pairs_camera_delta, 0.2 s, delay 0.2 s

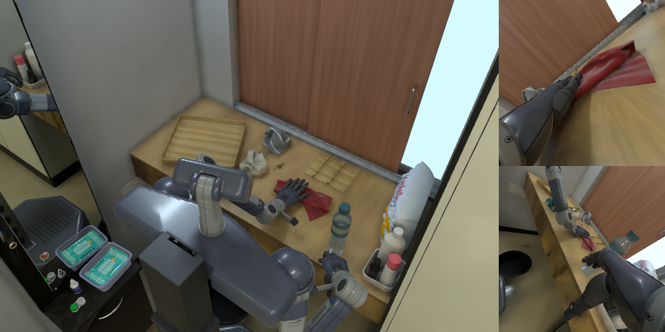R 250 364 1460, -2 53 85, -12 -84 53, 96, tips 15 -12 123, 21 105 125, 4 106 125, -13 107 122, -28 104 102. L 193 163 1902, 28 34 90, -50 85 -16, 30, tips 56 -104 74, 27 -145 95, 4 -153 102, -18 -145 97, -40 -123 85. Base. Camera 2235, -1 -70 -72

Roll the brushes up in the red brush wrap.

R: position x=+0 y=+0 z=+0 thumb thumb_x=+0 thumb_y=+0 thumb_z=+0 index index_x=+0 index_y=+1 index_z=+0 middle middle_x=+0 middle_y=+0 middle_z=+0 ring ring_x=+0 ring_y=+0 ring_z=+0 little little_x=+0 little_y=+0 little_z=+0 | L: position x=+7 y=-7 z=+8 rotation rx=+0.0 ry=-0.1 rz=+0.0 grip=-1 thumb thumb_x=+0 thumb_y=+0 thumb_z=+0 index index_x=+0 index_y=+0 index_z=+1 middle middle_x=+0 middle_y=+0 middle_z=+0 ring ring_x=+0 ring_y=+0 ring_z=+1 | base forward=+0 left=+0 turn_left=+0.0
